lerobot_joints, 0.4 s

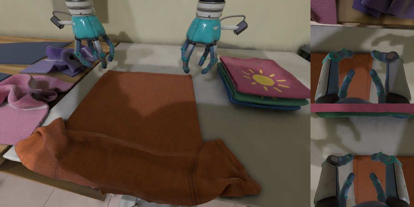R joints 80 23 -79 69 -96 80 104, 517 -60 60, 0 0 -100, -74 67 0, 55, tips 0 -34 124, 34 0 123, 0 34 123, -34 0 123. L joints 83 54 -94 89 -87 67 99, 503 255 60, -1 1 -100, 68 73 0, 55, tips 0 34 123, 34 0 123, 0 -34 123, -34 0 123. Torso joints 409. Base. Head 9 46. Camera 157 12 242, 69 10 -72, 15 -99 0
{"right_j1.pos": 80.4, "right_j2.pos": 23.4, "right_j3.pos": -78.7, "right_j4.pos": 69.5, "right_j5.pos": -96.3, "right_j6.pos": 79.8, "right_j7.pos": 104.1, "right_grip.pos": 43, "right_thumb_x.pos": 0.0, "right_thumb_y.pos": -34.0, "right_thumb_z.pos": 123.5, "right_index_x.pos": 34.2, "right_index_y.pos": 0.0, "right_index_z.pos": 123.0, "right_middle_x.pos": 0.0, "right_middle_y.pos": 34.2, "right_middle_z.pos": 123.5, "right_ring_x.pos": -34.1, "right_ring_y.pos": 0.0, "right_ring_z.pos": 123.2, "left_j1.pos": 82.7, "left_j2.pos": 53.5, "left_j3.pos": -93.9, "left_j4.pos": 89.3, "left_j5.pos": -86.8, "left_j6.pos": 67.3, "left_j7.pos": 98.5, "left_grip.pos": 44, "left_thumb_x.pos": 0.0, "left_thumb_y.pos": 34.3, "left_thumb_z.pos": 123.1, "left_index_x.pos": 34.2, "left_index_y.pos": 0.0, "left_index_z.pos": 122.9, "left_middle_x.pos": 0.0, "left_middle_y.pos": -34.5, "left_middle_z.pos": 123.4, "left_ring_x.pos": -34.1, "left_ring_y.pos": 0.0, "left_ring_z.pos": 123.3, "t1.pos": 409.1, "forward.pos": 0.0, "left.pos": 0.0, "turn_left.pos": 0.0, "pan.pos": 8.6, "tilt.pos": 45.8}

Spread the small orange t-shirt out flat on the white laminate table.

{"right_j1.pos": 79.5, "right_j2.pos": 22.8, "right_j3.pos": -79.2, "right_j4.pos": 68.7, "right_j5.pos": -96.9, "right_j6.pos": 78.8, "right_j7.pos": 103.7, "right_grip.pos": 43, "right_thumb_x.pos": 0.0, "right_thumb_y.pos": -34.1, "right_thumb_z.pos": 123.5, "right_index_x.pos": 34.1, "right_index_y.pos": 0.0, "right_index_z.pos": 123.8, "right_middle_x.pos": 0.0, "right_middle_y.pos": 34.4, "right_middle_z.pos": 123.4, "right_ring_x.pos": -34.0, "right_ring_y.pos": 0.0, "right_ring_z.pos": 123.1, "left_j1.pos": 81.7, "left_j2.pos": 52.4, "left_j3.pos": -94.2, "left_j4.pos": 88.2, "left_j5.pos": -87.5, "left_j6.pos": 66.4, "left_j7.pos": 98.6, "left_grip.pos": 44, "left_thumb_x.pos": 0.0, "left_thumb_y.pos": 34.8, "left_thumb_z.pos": 123.1, "left_index_x.pos": 34.0, "left_index_y.pos": 0.0, "left_index_z.pos": 122.9, "left_middle_x.pos": 0.0, "left_middle_y.pos": -34.6, "left_middle_z.pos": 123.4, "left_ring_x.pos": -34.3, "left_ring_y.pos": 0.0, "left_ring_z.pos": 123.2, "t1.pos": 409.1, "forward.pos": 0.0, "left.pos": 0.0, "turn_left.pos": 0.0, "pan.pos": 8.6, "tilt.pos": 45.8}
